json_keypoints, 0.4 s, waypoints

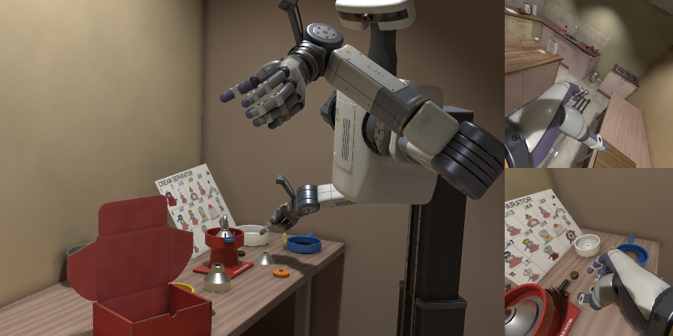R 199 -609 116, 65 -23 -72, -34 -94 -1, 29, tips 15 17 124, 15 77 125, 6 44 74, -10 40 66, -21 39 60. L 448 513 625, 87 16 -46, 19 -98 1, 96, tips 15 12 123, 21 -106 124, 4 -106 125, -13 -107 122, -28 -104 102. Base. Camera 596 1618 723, -15 -97 -18, -99 15 3
{"right": {"points": [120.2, -581.0, 202.7, 206.8, -585.7, 116.2, 190.4, -631.5, 116.0], "thumb": [15.1, 16.6, 124.5], "index": [15.0, 76.9, 125.4], "middle": [6.5, 43.5, 74.1], "ring": [-9.9, 40.2, 65.9], "little": [-21.3, 38.7, 59.5]}, "left": {"points": [342.9, 494.0, 680.9, 458.3, 455.9, 626.3, 436.9, 569.9, 624.6], "thumb": [15.0, 12.0, 123.1], "index": [21.1, -105.7, 124.2], "middle": [4.0, -106.2, 125.3], "ring": [-12.6, -106.9, 121.5], "little": [-28.2, -104.4, 102.2]}, "base": [0.0, 0.0, 0.000]}

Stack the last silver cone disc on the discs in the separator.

{"right": {"points": [90.1, -598.5, 144.8, 180.5, -598.9, 62.2, 167.2, -645.8, 62.3], "thumb": [15.2, 16.4, 124.5], "middle": [6.5, 43.6, 74.2], "ring": [-10.0, 40.1, 65.6], "little": [-20.6, 38.8, 58.9]}, "left": {"points": [342.9, 493.1, 681.2, 458.4, 455.1, 626.5, 436.8, 569.1, 624.9]}}
